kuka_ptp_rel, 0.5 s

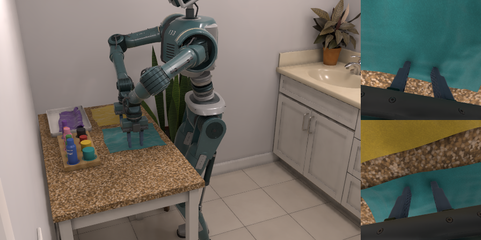R joints 81 7 -116 98 -104 65 -1, 342 23 19, 0 0 -100, -99 -12 0, 39. L joints 83 52 -124 122 62 -61 -3, 318 217 16, 1 1 -100, -99 -13 -1, 40. Torso joints 461. Base. Camera 390 1714 785, -16 -90 -40, -98 18 -1

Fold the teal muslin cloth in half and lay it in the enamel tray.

R: PTP_REL {A1 -0.81, A2 -0.31, A3 -0.41, A4 -1.00, A5 -0.48, A6 -0.49, A7 -0.29}
L: PTP_REL {A1 -0.64, A2 -0.36, A3 -0.08, A4 -0.74, A5 -0.36, A6 0.48, A7 -0.02}
